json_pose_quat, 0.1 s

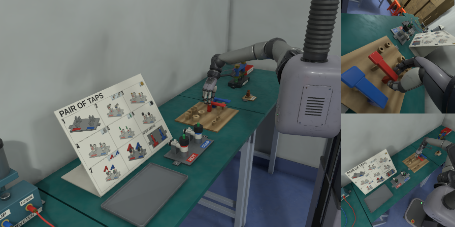R 382 -464 61, 0 0 -100, 33 94 0, 28, tips 13 19 104, 20 59 105, 5 60 105, -8 34 56. Base. Camera 228 861 639, 23 -87 -43, -97 -25 -3
{"arm": {"position": [0.382, -0.464, 0.061], "rotation": [0.002, 0.166, 0.986, -0.002], "gripper": 0.028, "thumb": [0.013, 0.019, 0.104], "index": [0.020, 0.059, 0.105], "middle": [0.005, 0.060, 0.105], "ring": [-0.008, 0.034, 0.056]}, "base": [0.000, 0.000, 0.000]}

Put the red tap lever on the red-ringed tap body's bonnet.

{"arm": {"position": [0.383, -0.464, 0.061], "gripper": 0.023, "thumb": [0.013, 0.024, 0.104], "index": [0.020, 0.054, 0.105], "middle": [0.005, 0.056, 0.105]}}
